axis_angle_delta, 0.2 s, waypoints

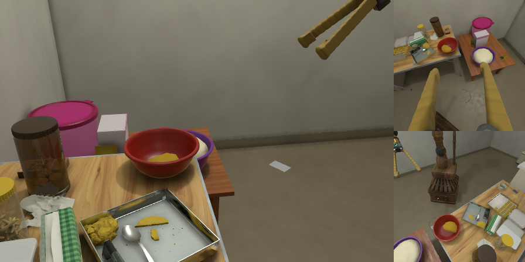R 717 -67 337, 56 44 -71, 60 -80 -2, 140. Camera 426 906 539, 52 -73 -44, -81 -58 1

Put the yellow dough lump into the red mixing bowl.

position: 0.7 2.5 -0.7; rotation: 0.10 -0.04 -0.99 0.3; gripper: 12.7
